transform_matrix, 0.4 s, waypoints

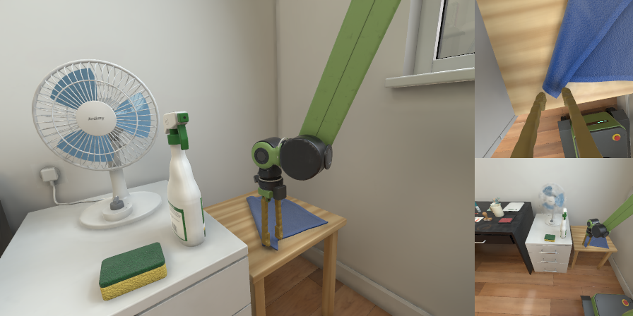R 679 203 41, 0 0 -100, 0 -100 0, 34. Camera 264 587 422, 81 -54 -23, -57 -82 -6
matrix: 1.000 0.002 -0.003 0.679 0.002 -1.000 -0.004 0.203 -0.003 0.004 -1.000 0.041; gripper: 0.034

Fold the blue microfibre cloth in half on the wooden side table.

matrix: 0.998 -0.056 -0.003 0.677 -0.056 -0.998 -0.004 0.203 -0.003 0.004 -1.000 0.013; gripper: 0.017
